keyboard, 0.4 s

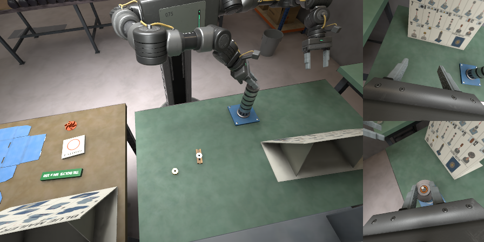R 291 563 599, 70 71 -10, -14 0 -99, 31. L 610 575 712, 9 70 -70, -99 0 -13, 76. Base. Camera 790, -4 81 58, 100 5 0

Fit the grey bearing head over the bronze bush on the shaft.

R> z15
